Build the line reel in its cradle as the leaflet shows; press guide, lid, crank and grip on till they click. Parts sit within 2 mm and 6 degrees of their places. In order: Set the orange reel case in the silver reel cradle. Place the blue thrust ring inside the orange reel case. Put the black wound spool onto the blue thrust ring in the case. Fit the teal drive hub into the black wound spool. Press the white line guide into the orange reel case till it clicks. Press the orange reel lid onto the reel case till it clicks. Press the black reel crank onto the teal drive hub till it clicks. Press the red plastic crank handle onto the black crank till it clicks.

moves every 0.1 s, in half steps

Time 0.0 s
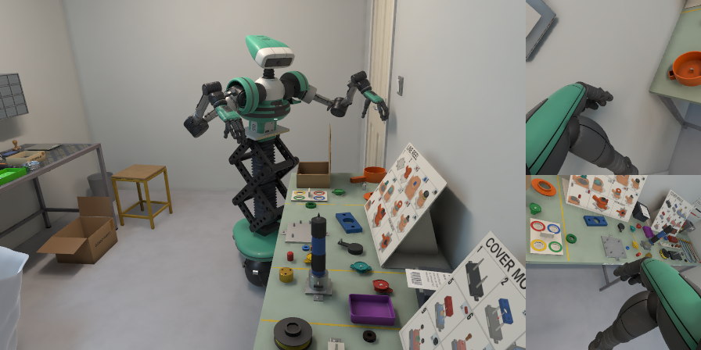C519 R468582611500600500570500428096t515488623i521606624m504606625r487607622l472604602e416583686 L639588714500600500431500573096t515512623i521394624m504394625r487393622l472396602e613588802

hold
Lt500501499i500498499
Lt500508497i500491496m500495498r500498499
Lt499515492i500484491m500490494r500492495l499495497
Lt500520487i500479485m500482487r500485490l499489492
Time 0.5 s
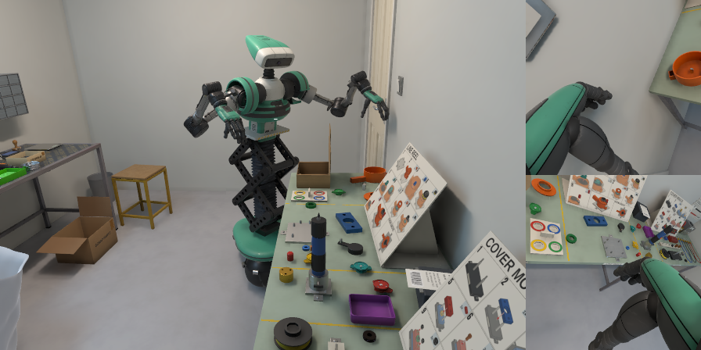C519 R468582611500600500570500428096t515488623i521606624m504606625r487607622l472604602e416583686 L639588714500600500431500573096t515517621i521391623m504391624r487392621l472395602e613588802

Lt501516487i500484488m500482486r500483488l498483485
Lt500509491i500490490l499487488
Lm500494495r500492494
Lr500494495l499496495
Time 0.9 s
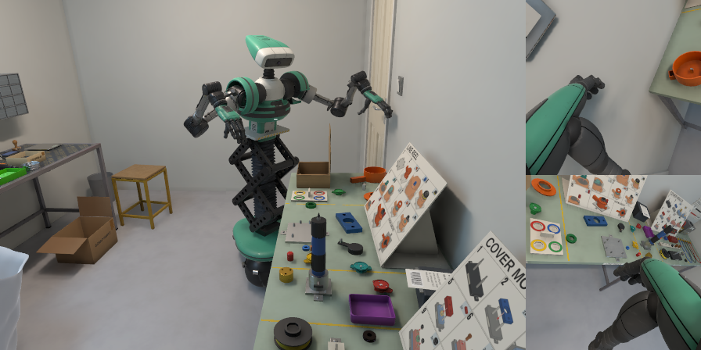C519 R468582611500600500570500428096t515488623i521606624m504606625r487607622l472604602e416583686 L639588714500600500431500573096t515536607i521371609m504371609r487374608l470378588e613588802

Lt500501499l499497496
R505506503500494500500
R513516509500488500500
R526534519500476500500
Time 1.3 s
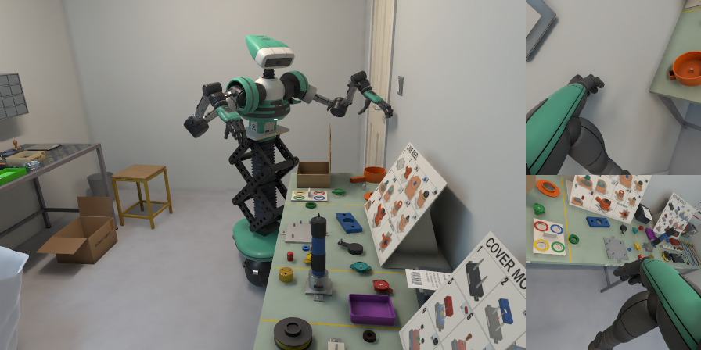C519 R469584612500600500572500431096t515488623i521606624m504606625r487607622l472604602e416584687 L639588714500600500431500573096t515536606i521370607m504370608r487369604l470377585e613588802

R538548527500464500500
R545558530501456498500
R548562532501454498500
R542556530501458498500
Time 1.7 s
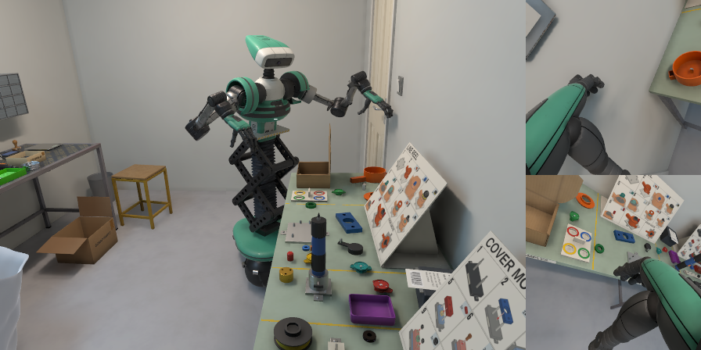C519 R477595618500600500588500453096t515488623i521606624m504606625r487607622l472604602e417588688 L639588714500600500431500573096t515536606i521370607m504370608r487369604l470377585e613588802

R534546524500466500500 Lt500499500i500502501r500501501l501500500
R521528515500478500500 L491494491t500494505i500508506m500506505r500507506l502506507
L477486477t500488509i500513510m500511509r500512510l502511511
L457478457t500490508i500512509m500511509r500512510l501510510
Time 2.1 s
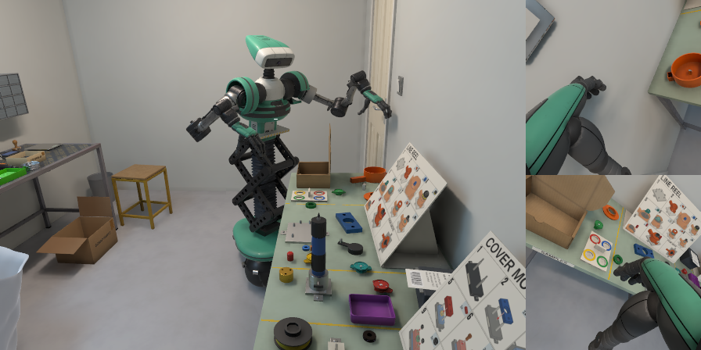C519 R482601621500600500595500469096t515488623i521606624m504606625r487607622l472604602e417589689 L637587712500600500431500573096t515531611i521378613m504376613r487375610l471383592e613588799

L439468437500498500500t500492506i500505504m500510508l501505504
L436470418t500495504i500505503m500505503r500506504l500502502
R500500500 L445480402500498500500t500496503m500504502
L464506396500498500500t500498502r500502501
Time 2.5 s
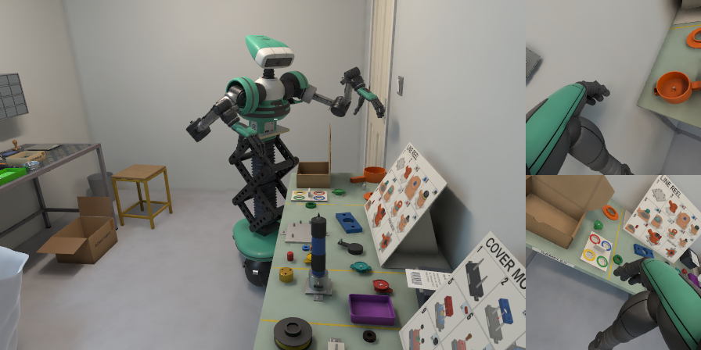C519 R482601621500600500595500469096t515488623i521606624m504606625r487607622l472604602e417589689 L625582697500600500430500572096t515521618i521386619m504385620r487385617l472389597e610584783

L486530395500498500500t500489503i500511504m500507502
L501558402500498500500t500503498i500500501m500500501
L507578414t500497501i500499500m500499500
L506592423t500504499i500495498m500497500
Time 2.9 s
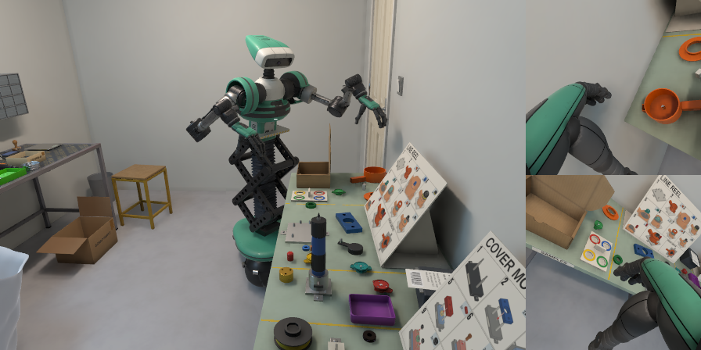C519 R482601621500600500595500469096t515488623i521606624m504606625r487607622l472604602e418589689 L624591677500600501430499571096t515519619i521389621m504387621r487385617l472388597e604583770

L507596429
L505598430m500499500
L505600430
L504598432
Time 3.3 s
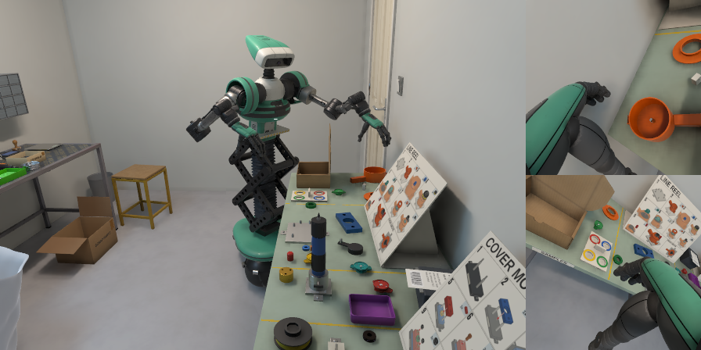C519 R482601621500600500595500469096t515488623i521606624m504606625r487607622l472604602e418589689 L624610663499600501430499571096t515520619i521387620m504386621r487385617l472388597e597584762

L505594435
L504580449
L504564471e474488474
L504540491e491494491
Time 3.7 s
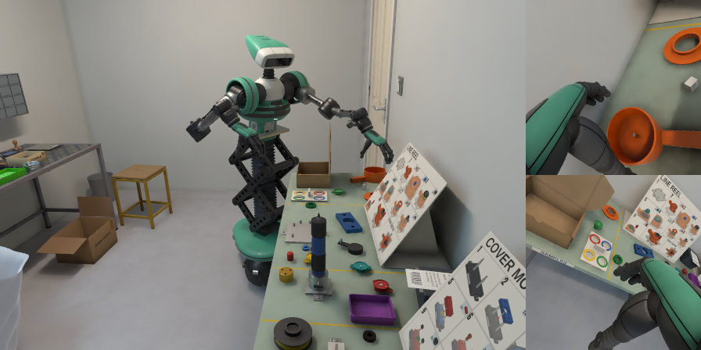C519 R482601621500600500595500469096t515488623i521606624m504606625r487607622l472604602e417589689 L625625652500600501430499571096t515520619i521387620m504386621r487385617l472388597e588581753

L504518498
hold
hold
hold
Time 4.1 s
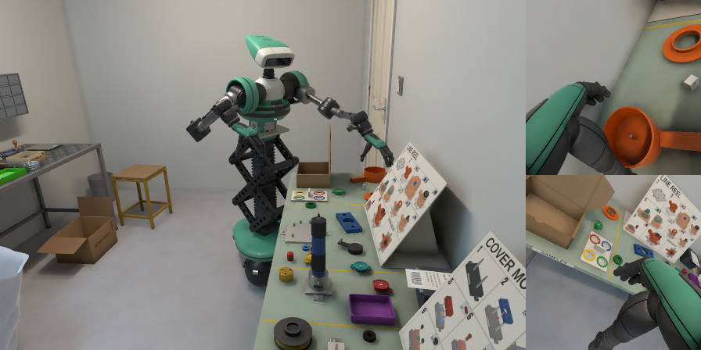C519 R482601621500600500595500469096t515488623i521606624m504606625r487607622l472604602e418589689 L625629652500600500430500571096t515520619i521387620m504386621r487385617l472388597e588581752

L502518504
L502536504e504506505
L501546506e504508505
L503540502498500499500e502504501
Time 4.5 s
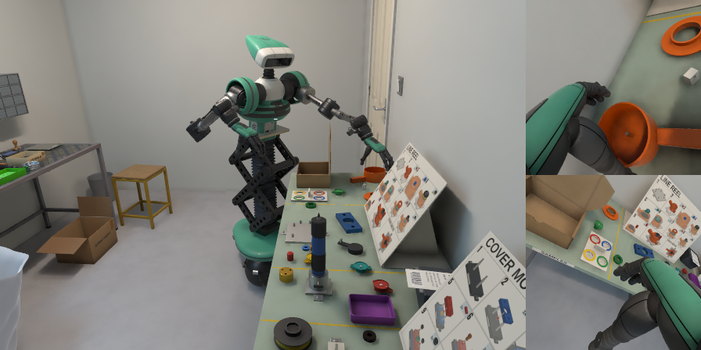C519 R482601621500600500595500469096t515488623i521606624m504606625r487607622l472604602e418590689 L625635652500600500430500571096t515520619i521387620m504386621r487385617l472388597e588582753

L499532502e497504500
L500522500e497498498
L497510500
L500504500
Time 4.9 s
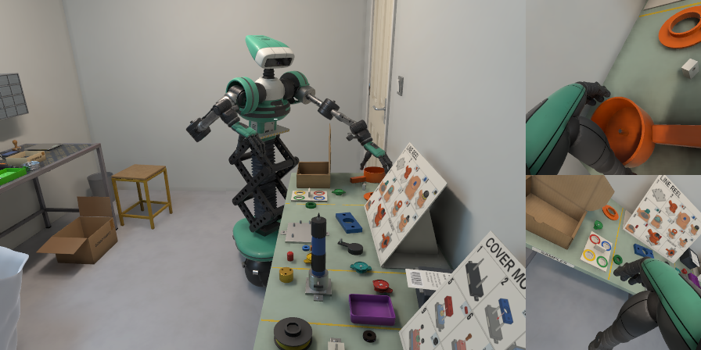C519 R482601621500600500595500469096t515488623i521606624m504606625r487607622l472604602e418589689 L625640652500600500430500571096t515520619i521387620m504386621r487385617l472388597e588582753

hold
Lt500496502i500503502m500504502r500504502l500502501
Lt500494503i500505503m500506503r500506503l500504503
Lt500494503i500506503m500506503l500504503
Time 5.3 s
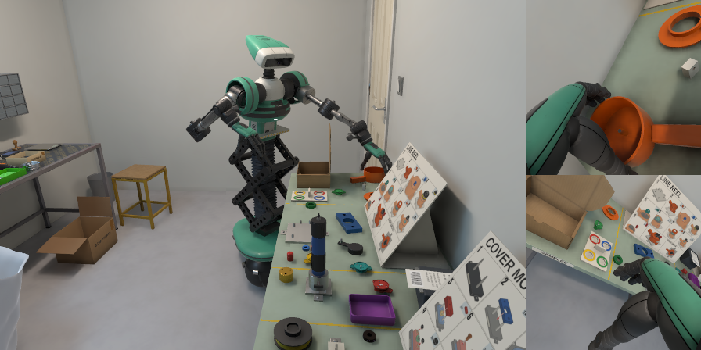C519 R482601621500600500595500469096t515488623i521606624m504606625r487607622l472604602e418589689 L625640652500600500430500571096t515518620i521388621m504388623r487388619l472390598e588582753

Lt500496502i500506503m500505502r500505502l500505503
Lt500497501i500505502m500505501r500504502l500506504
Lt500496502i500504502m500505501r500504501
Lt500501500i500499500m500505500r500505500
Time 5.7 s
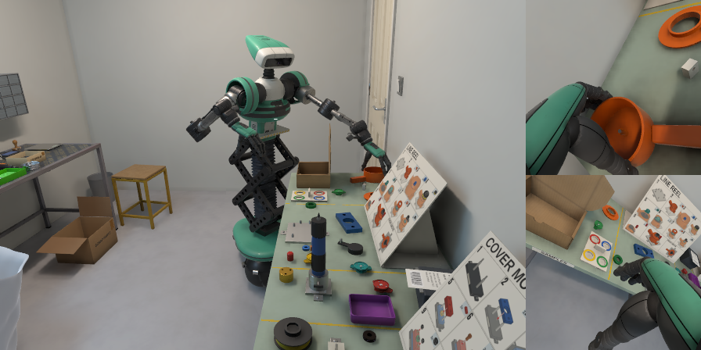C519 R482601621500600500595500469096t515488623i521606624m504606625r487607622l472604602e418589689 L625640652500600500430500571096t515513623i521395624m504396625r488395622l471397603e588582753

Lm500505500r500505500l501502501
Lm500505500r500505500l501503502
Lt500490503i500505502m500501500
Lt500474505i500511503m500503500
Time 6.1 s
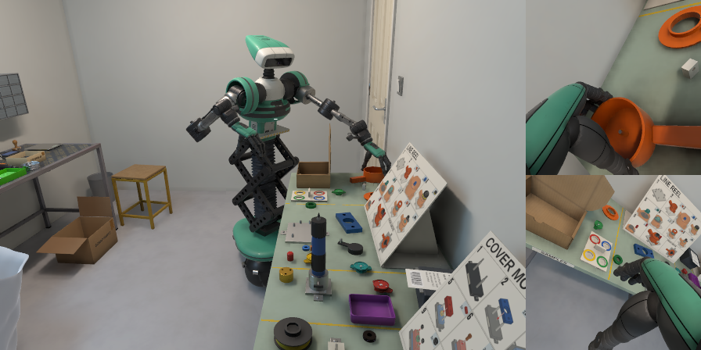C519 R482601621500600500595500469096t515488623i521606624m504606625r487607622l472604602e418589689 L625640652500600500430500571096t515513623i521394624m504399625r488401622l473402605e588582753

Lt501461505i500518504m500508501
Lt501460504i499520505m500510501
Lt501463503m500511500
L502500501
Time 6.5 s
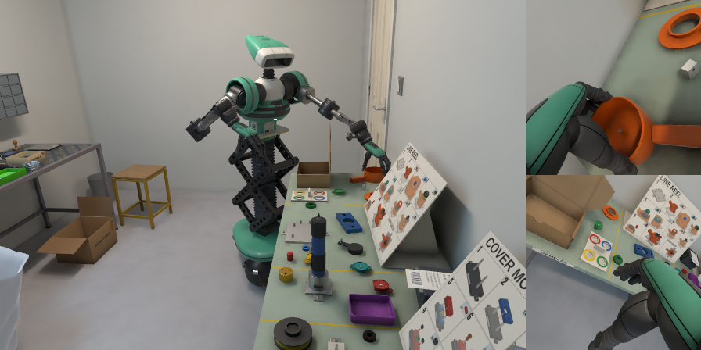C519 R482601621500600500595500469096t515488623i521606624m504606625r487607622l472604602e418589689 L625639652500600499430501571096t514509624i521396625m504399625r488401622l473402606e588582753

L502482501t502463503m501512500
L499458502
L493424507
L484402516
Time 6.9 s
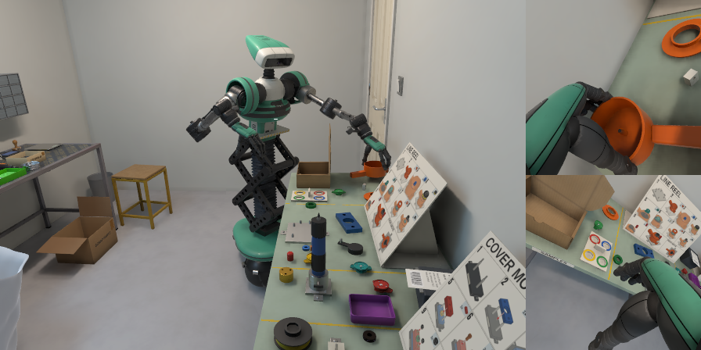C519 R482601621500600500595500469096t515488623i521606624m504606625r487607622l472604602e418589689 L625632653500600500430501571096t515509624i521395625m504399625r488401622l473402606e591582755

L477388523
L473386528
L473386528
L473386528e526466511
